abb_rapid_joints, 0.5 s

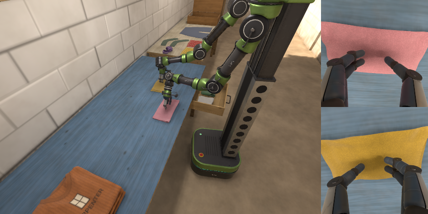R joints -2 27 52 -38 -91 -72, 599 -274 852, 0 0 -100, 22 97 0, 44, tips 0 -31 145, 12 30 147, -12 30 147. L joints -25 12 74 -39 -95 -78, 506 95 850, 0 0 -100, 23 97 0, 44, tips 0 32 145, 12 -30 146, -12 -30 146. Torso joints 751. Base. Camera 383 1089 1725, 13 -73 -67, -99 -16 -2
T_ROB_R: MoveAbsJ [-1.6,27.1,51.8,-38.3,-90.6,-71.7], vmax, fine, tool0;
T_ROB_R: g_MoveTo 44.3;
T_ROB_R: Set_thumb [0.0,-31.5,145.2];
T_ROB_R: Set_index [11.5,29.7,146.7];
T_ROB_R: Set_middle [-11.5,30.2,146.5];
T_ROB_L: MoveAbsJ [-25.4,12.0,74.0,-39.0,-94.9,-78.0], vmax, fine, tool0;
T_ROB_L: g_MoveTo 44.3;
T_ROB_L: Set_thumb [0.0,31.6,145.1];
T_ROB_L: Set_index [11.5,-29.7,146.2];
T_ROB_L: Set_middle [-11.5,-29.9,146.5];
Set_torso [751.4];
Set_base [0.0,0.0,0.0];

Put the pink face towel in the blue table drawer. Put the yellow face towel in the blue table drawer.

T_ROB_R: MoveAbsJ [-1.5,29.4,43.0,-39.0,-85.4,-67.6], vmax, fine, tool0;
T_ROB_R: g_MoveTo 44.9;
T_ROB_R: Set_thumb [0.0,-32.4,145.3];
T_ROB_R: Set_index [11.5,30.2,146.9];
T_ROB_L: MoveAbsJ [-24.9,13.2,67.7,-38.9,-90.4,-75.0], vmax, fine, tool0;
T_ROB_L: g_MoveTo 44.7;
T_ROB_L: Set_thumb [0.0,32.3,145.2];
T_ROB_L: Set_index [11.5,-30.1,146.3];
T_ROB_L: Set_middle [-11.5,-30.1,146.5];
